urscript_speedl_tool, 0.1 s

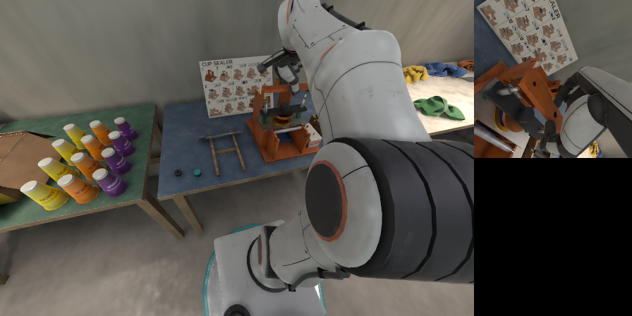R 211 308 616, 46 88 10, -22 0 97, 17, tips 24 39 154, 25 91 156, 9 64 89, -14 61 79, -31 59 72. Base. Head -15 50. Camera 587, 0 77 64, 100 0 0

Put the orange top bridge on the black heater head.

speedl(in_tool([0.026, 0.001, 0.062, -0.04, 0.03, 0.00]), a=5)
rq_move(252)
set_thumb([0.000, 0.000, 0.000])
set_index([0.000, 0.000, 0.000])
set_middle([0.000, 0.000, 0.000])
set_ring([0.000, 0.000, 0.000])
set_little([0.000, 0.000, 0.000])
set_base([0.000, 0.000, 0.00])
set_head([0.00, 0.00])
